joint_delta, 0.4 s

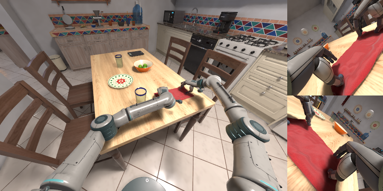R joints 76 46 112 41 -47 -63 -39, 733 -363 23, 22 15 -96, 79 56 26, 47, tips 14 18 121, 21 80 123, 4 80 123, -13 80 119, -28 82 106. L joints 74 -5 98 66 -10 80 -127, 668 -177 28, 42 -4 -90, -90 7 -43, 51, tips 16 -14 121, 21 -80 123, 4 -80 123, -13 -80 119, -28 -81 106. Torso joints 648. Camera 131 -2 539, 73 -3 -69, -4 -100 0

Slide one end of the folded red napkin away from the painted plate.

R445639492732427601614507t502493501i500500500m500500500r500500500l500500500 L482522528494526427469506t498506499i500500500m500500500r500499500l500500500
